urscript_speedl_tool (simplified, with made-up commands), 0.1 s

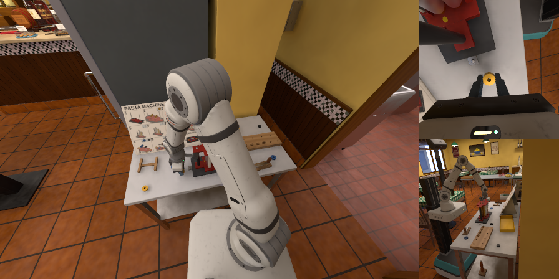R -150 678 377, 0 100 0, 2 0 -100, 27. Base. Camera 721, 0 75 66, 100 0 0

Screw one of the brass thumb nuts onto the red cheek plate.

speedl(in_tool([0.051, 0.014, -0.216, 0.00, 0.00, 0.00]), a=5)
rq_move(208)
set_base([0.000, 0.000, 0.00])
